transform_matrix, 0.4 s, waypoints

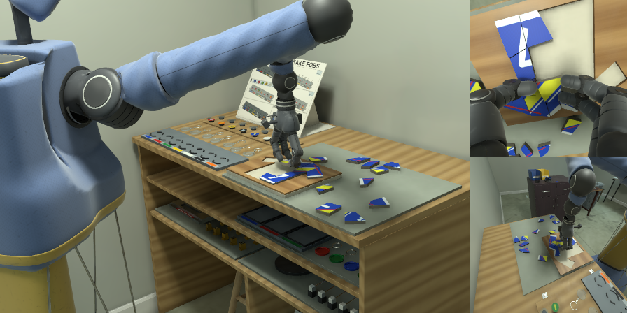R 550 -529 916, 0 0 -100, 72 70 0, 35, tips 0 -30 159, 15 28 160, -15 27 161. Base. Camera -1140 -1143 1579, 85 40 -33, 41 -91 -7
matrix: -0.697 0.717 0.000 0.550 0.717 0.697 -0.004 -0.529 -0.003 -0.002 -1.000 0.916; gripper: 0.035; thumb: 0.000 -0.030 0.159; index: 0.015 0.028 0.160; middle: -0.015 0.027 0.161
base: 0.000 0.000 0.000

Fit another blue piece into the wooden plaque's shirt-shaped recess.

matrix: -0.684 0.729 -0.001 0.549 0.729 0.684 -0.003 -0.529 -0.002 -0.003 -1.000 0.909; gripper: 0.021; thumb: 0.000 -0.026 0.158; index: 0.015 0.025 0.159; middle: -0.015 0.025 0.160
